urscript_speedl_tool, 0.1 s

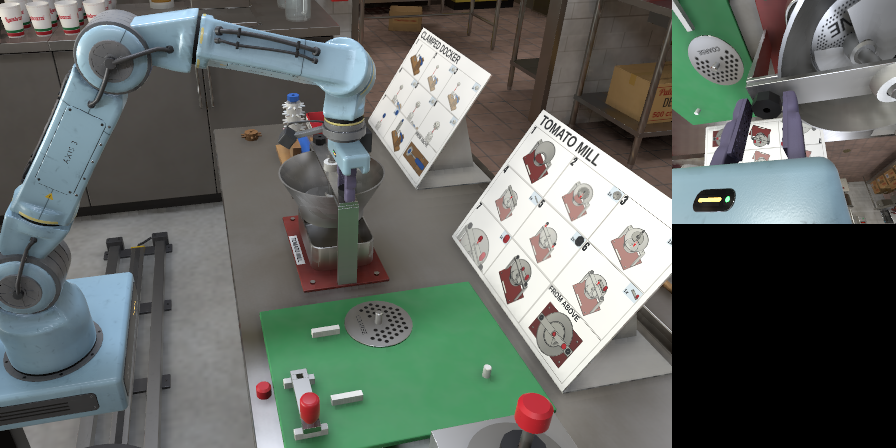R 15 467 877, 0 100 0, -25 0 97, 33. Base. Camera 660, 0 53 85, 100 0 0

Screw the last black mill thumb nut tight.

speedl(in_tool([0.030, -0.003, 0.001, -0.01, 0.01, -2.00]), a=5)
rq_move(137)
set_base([0.000, 0.000, 0.00])
